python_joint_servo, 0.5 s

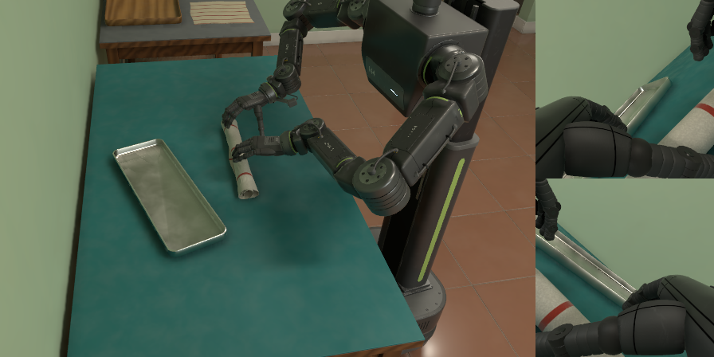R joints 33 69 -74 132 -18 -52 93, 451 -196 61, 43 14 -89, 89 10 45, 74, tips 67 -5 89, 18 81 105, 4 81 105, -10 81 102, -24 82 89. L joints 61 30 -100 117 -9 -65 93, 472 -34 60, 38 -25 -89, -83 33 -45, 73, tips 66 5 90, 17 -81 105, 4 -81 106, -10 -81 102, -24 -82 89. Torso joints 693. Base. Camera 829 1004 895, -29 -72 -63, -94 33 4
right.servo_j([0.582, 1.200, -1.292, 2.302, -0.311, -0.907, 1.626])
right.gripper.move(0.074)
right.move_thumb(0.067, -0.005, 0.089)
right.move_index(0.018, 0.081, 0.105)
right.move_middle(0.004, 0.081, 0.105)
right.move_ring(-0.010, 0.081, 0.102)
right.move_little(-0.024, 0.082, 0.089)
left.servo_j([1.072, 0.524, -1.743, 2.046, -0.151, -1.128, 1.617])
left.gripper.move(0.073)
left.move_thumb(0.066, 0.005, 0.090)
left.move_index(0.017, -0.081, 0.105)
left.move_middle(0.004, -0.081, 0.106)
left.move_ring(-0.010, -0.081, 0.102)
left.move_little(-0.024, -0.082, 0.089)
torso.move(0.693)
base.move(0.000, 0.000, 0.000)

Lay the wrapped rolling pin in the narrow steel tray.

right.servo_j([0.788, 1.056, -1.252, 2.265, 0.297, -1.304, 1.392])
right.gripper.move(0.066)
right.move_thumb(0.012, 0.001, 0.105)
right.move_index(0.018, 0.076, 0.105)
right.move_middle(0.003, 0.079, 0.105)
right.move_ring(-0.010, 0.080, 0.103)
right.move_little(-0.023, 0.079, 0.090)
left.servo_j([1.186, 0.369, -1.651, 1.919, 0.390, -1.388, 1.516])
left.gripper.move(0.068)
left.move_thumb(0.013, 0.003, 0.104)
left.move_index(0.017, -0.078, 0.105)
left.move_middle(0.004, -0.078, 0.106)
left.move_ring(-0.010, -0.079, 0.102)
left.move_little(-0.023, -0.081, 0.090)
